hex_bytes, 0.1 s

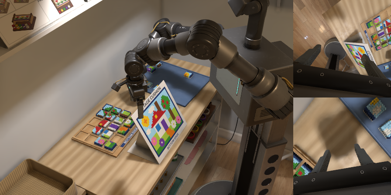R -104 1248 1671, -12 94 32, 90 -3 43, 65. L -69 895 1089, 0 100 0, -29 0 96, 110. Base. Camera 1330, -2 61 79, 100 3 0

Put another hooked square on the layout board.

86195982E7927F58D6692800800800800800800000800800800
